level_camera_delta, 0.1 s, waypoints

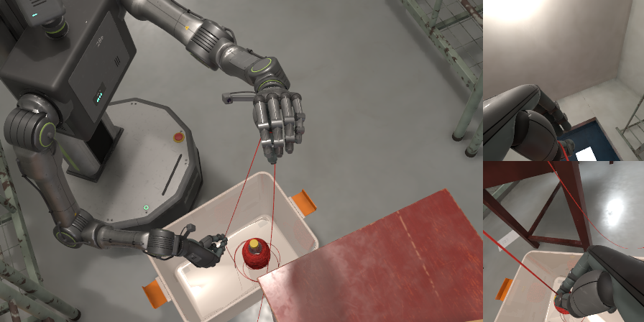R -237 1833 643, 42 62 67, 52 44 -73, 0, tips 17 50 148, 20 61 149, 8 53 75, -12 51 67, -26 50 60. L -37 990 516, 8 10 -99, -4 99 10, 14, tips 17 -40 148, 25 -71 149, 5 -72 149, -15 -72 145, -33 -75 130. Camera 2321, -8 89 45, 100 9 0

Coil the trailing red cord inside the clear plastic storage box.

R540550470497505500500t505534483i507468483m500500500r499500500l501499501 L500500500500499500499t500500500i500500500m500500500r500500500l500500500
